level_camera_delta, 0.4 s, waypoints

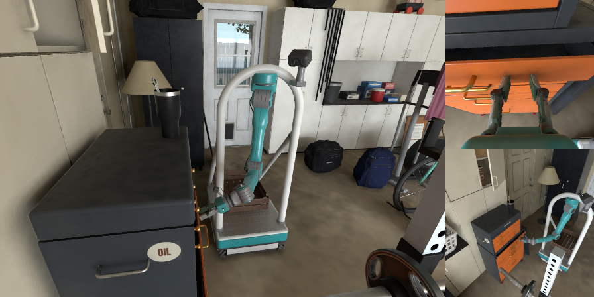R -87 738 875, -89 42 -15, -17 0 99, 38. Camera 1540, 1 40 91, 100 -2 0

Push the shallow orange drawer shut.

R472500495500500500501
